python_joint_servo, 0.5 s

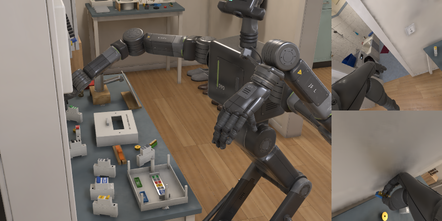R joints 92 56 -112 71 -126 65 -84, 572 -520 104, 8 -3 -100, 45 -89 6, 3, tips 12 35 124, 21 52 124, 7 55 124, -10 43 56, -22 42 51. L joints 96 74 -46 96 83 -103 19, 412 446 444, -1 -1 -100, -100 0 1, 96, tips 15 12 123, 21 -106 124, 4 -106 125, -13 -107 122, -28 -104 102. Torso joints 315. Base. Camera 1057 1174 991, -46 -76 -45, -86 52 1
right.servo_j([1.606, 0.969, -1.950, 1.247, -2.201, 1.131, -1.459])
right.gripper.move(0.003)
right.move_thumb(0.012, 0.035, 0.124)
right.move_index(0.021, 0.052, 0.124)
right.move_middle(0.007, 0.055, 0.124)
right.move_ring(-0.010, 0.043, 0.056)
right.move_little(-0.022, 0.042, 0.051)
left.servo_j([1.669, 1.287, -0.808, 1.683, 1.445, -1.800, 0.326])
left.gripper.move(0.096)
left.move_thumb(0.015, 0.012, 0.123)
left.move_index(0.021, -0.106, 0.124)
left.move_middle(0.004, -0.106, 0.125)
left.move_ring(-0.013, -0.107, 0.122)
left.move_little(-0.028, -0.104, 0.102)
torso.move(0.315)
base.move(0.000, 0.000, 0.000)

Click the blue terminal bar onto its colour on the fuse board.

right.servo_j([1.657, 1.038, -1.950, 1.396, -2.179, 1.212, -1.508])
right.gripper.move(0.000)
right.move_thumb(0.018, 0.061, 0.114)
right.move_index(0.022, 0.044, 0.120)
right.move_middle(0.006, 0.045, 0.119)
right.move_little(-0.021, 0.041, 0.051)
left.servo_j([1.673, 1.304, -0.801, 1.700, 1.457, -1.805, 0.330])
